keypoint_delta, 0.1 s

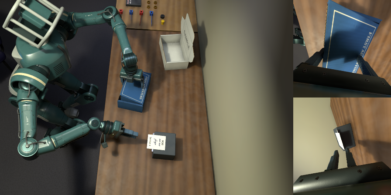R 16 1274 562, 95 30 -12, -29 95 9, 22. L -2 1281 870, 9 100 -2, 97 -9 -22, 98. Base. Camera 1374, 5 85 52, 100 -6 0

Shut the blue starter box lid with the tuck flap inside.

R504507495501494502503495501 L501504500492502501501497499 B500500500
